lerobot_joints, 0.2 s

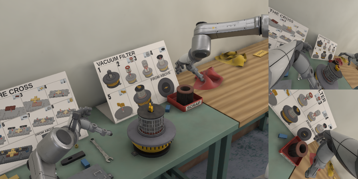R joints 114 57 -112 78 -99 60 -142, 756 -275 1029, 3 -40 -92, 100 5 1, 104, tips 8 -16 129, 25 119 131, 7 119 132, -11 119 128. L joints 34 71 -20 92 -58 45 -152, 642 274 1084, 0 -92 -40, -100 0 -1, 104, tips 8 21 127, 25 -124 128, 7 -124 128, -11 -125 124. Torso joints 622. Base. Camera -131 652 1677, 72 -49 -49, -59 -81 -5
{"right_j1.pos": 113.9, "right_j2.pos": 56.7, "right_j3.pos": -111.7, "right_j4.pos": 77.7, "right_j5.pos": -98.7, "right_j6.pos": 59.5, "right_j7.pos": -142.1, "right_grip.pos": 100, "right_thumb_x.pos": 8.1, "right_thumb_y.pos": -15.9, "right_thumb_z.pos": 129.4, "right_index_x.pos": 25.4, "right_index_y.pos": 118.6, "right_index_z.pos": 131.2, "right_middle_x.pos": 6.7, "right_middle_y.pos": 118.8, "right_middle_z.pos": 132.1, "right_ring_x.pos": -11.5, "right_ring_y.pos": 119.0, "right_ring_z.pos": 128.0, "left_j1.pos": 34.4, "left_j2.pos": 71.3, "left_j3.pos": -19.6, "left_j4.pos": 91.9, "left_j5.pos": -57.9, "left_j6.pos": 45.2, "left_j7.pos": -151.7, "left_grip.pos": 100, "left_thumb_x.pos": 7.5, "left_thumb_y.pos": 21.4, "left_thumb_z.pos": 126.6, "left_index_x.pos": 25.0, "left_index_y.pos": -123.9, "left_index_z.pos": 128.0, "left_middle_x.pos": 7.0, "left_middle_y.pos": -124.3, "left_middle_z.pos": 128.0, "left_ring_x.pos": -11.1, "left_ring_y.pos": -125.1, "left_ring_z.pos": 124.1, "t1.pos": 621.5, "forward.pos": 0.0, "left.pos": 0.0, "turn_left.pos": 0.0}

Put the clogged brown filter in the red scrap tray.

{"right_j1.pos": 118.6, "right_j2.pos": 59.9, "right_j3.pos": -112.9, "right_j4.pos": 83.5, "right_j5.pos": -97.3, "right_j6.pos": 62.3, "right_j7.pos": -141.0, "right_grip.pos": 100, "right_thumb_x.pos": 8.1, "right_thumb_y.pos": -15.9, "right_thumb_z.pos": 129.4, "right_index_x.pos": 25.3, "right_index_y.pos": 118.6, "right_index_z.pos": 131.2, "right_middle_x.pos": 6.6, "right_middle_y.pos": 119.2, "right_middle_z.pos": 132.3, "right_ring_x.pos": -11.4, "right_ring_y.pos": 118.9, "right_ring_z.pos": 128.4, "left_j1.pos": 34.6, "left_j2.pos": 71.3, "left_j3.pos": -19.6, "left_j4.pos": 91.8, "left_j5.pos": -57.9, "left_j6.pos": 45.3, "left_j7.pos": -151.6, "left_grip.pos": 100, "left_thumb_x.pos": 7.1, "left_thumb_y.pos": 22.3, "left_thumb_z.pos": 126.1, "left_index_x.pos": 24.9, "left_index_y.pos": -123.9, "left_index_z.pos": 128.0, "left_middle_x.pos": 7.0, "left_middle_y.pos": -124.3, "left_middle_z.pos": 127.9, "left_ring_x.pos": -11.1, "left_ring_y.pos": -125.3, "left_ring_z.pos": 124.0, "t1.pos": 620.4, "forward.pos": 0.1, "left.pos": 0.1, "turn_left.pos": 0.0}
